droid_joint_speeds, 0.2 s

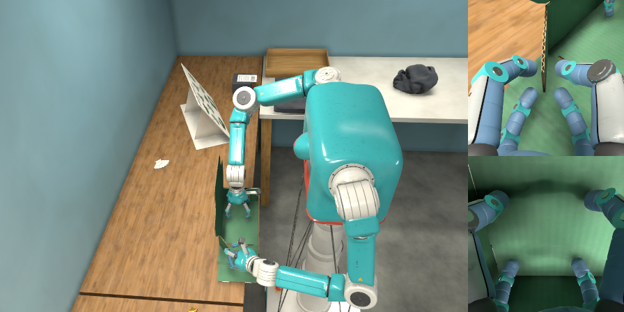R joints 77 18 -113 85 79 -50 41, 368 -70 835, -2 0 -100, 68 73 -1, 88, tips 0 -51 123, 52 0 123, 0 50 123, -52 0 123. L joints -15 16 -14 105 63 -39 75, 372 165 874, 62 -65 -45, -30 -72 62, 28, tips 0 21 123, 20 0 123, 0 -21 123, -21 0 123. Torso joints 594. Base. Camera 249 984 2102, 9 -74 -67, -100 -8 -4

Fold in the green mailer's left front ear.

[0.00, 0.00, 0.00, 0.00, 0.00, 0.00, -0.01, 0.16, 0.000, 0.000, 0.000, 0.000, 0.000, 0.000, 0.000, 0.005, 0.000, 0.000, 0.000, 0.000, -0.08, 0.07, 0.04, 0.13, 0.03, -0.05, 0.03, 0.77, 0.000, 0.000, 0.000, 0.000, 0.000, 0.000, 0.000, 0.000, 0.000, 0.000, 0.000, 0.000, 0.000, 0.000, 0.000, 0.00]
